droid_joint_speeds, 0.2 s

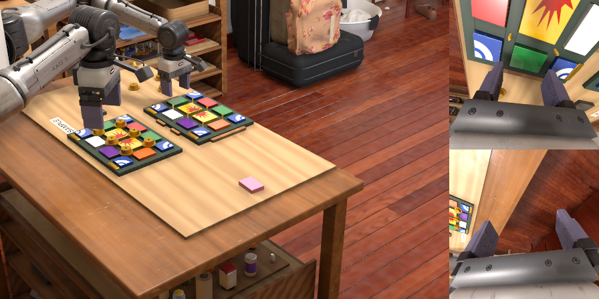R joints 114 45 -87 107 112 -104 65, 461 -203 359, 0 0 -100, 0 -100 0, 94. L joints 95 86 -109 103 87 -76 -15, 410 542 69, 0 0 -100, -54 -84 0, 62. Torso joints 228. Base. Camera 941 -1415 991, -17 85 -49, 98 19 -1

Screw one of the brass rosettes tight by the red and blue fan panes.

[0.00, 0.00, 0.00, -0.01, 0.00, -0.01, -0.01, 0.00, -0.02, 0.31, 0.17, -0.06, 0.02, -0.14, 1.30, 0.55, 0.000, 0.000, 0.000, 0.00]
